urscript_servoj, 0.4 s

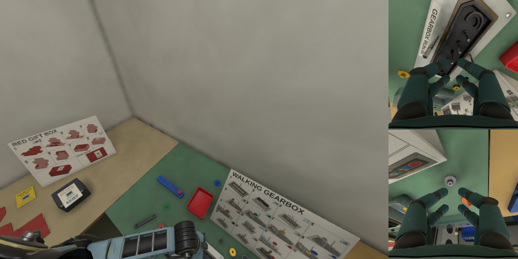R joints 53 92 -123 114 -102 33 -26, 127 -374 54, -22 22 -95, -70 -72 -1, 17, tips 19 -17 131, 19 17 131, -19 17 131, -19 -17 131. L joints 3 28 -67 115 -163 78 74, 213 10 65, 2 -22 -98, 100 10 0, 12, tips 19 14 131, 19 -14 131, -19 -14 131, -19 14 131. Torso joints 831. Base. Camera 134 15 780, 74 15 -65, 20 -98 0
servoj([0.9178, 1.6009, -2.1388, 1.9862, -1.7847, 0.5777, -0.4495]) # right
rq_move(216) # right
set_thumb([0.019, -0.017, 0.131]) # right
set_index([0.019, 0.017, 0.131]) # right
set_middle([-0.019, 0.017, 0.131]) # right
set_ring([-0.019, -0.017, 0.131]) # right
servoj([0.0491, 0.4856, -1.1633, 2.0120, -2.8469, 1.3683, 1.2981]) # left
rq_move(227) # left
set_thumb([0.019, 0.014, 0.131]) # left
set_index([0.019, -0.014, 0.131]) # left
set_middle([-0.019, -0.014, 0.131]) # left
set_ring([-0.019, 0.014, 0.131]) # left
set_torso([0.831])
set_base([0.000, 0.000, 0.0000])

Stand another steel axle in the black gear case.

servoj([0.9180, 1.6006, -2.1385, 1.9867, -1.7856, 0.5784, -0.4481]) # right
rq_move(214) # right
servoj([0.0931, 0.5479, -1.0625, 2.1680, -2.7353, 1.5007, 1.3038]) # left
rq_move(223) # left
set_thumb([0.019, 0.015, 0.131]) # left
set_index([0.019, -0.015, 0.131]) # left
set_ring([-0.019, 0.015, 0.131]) # left
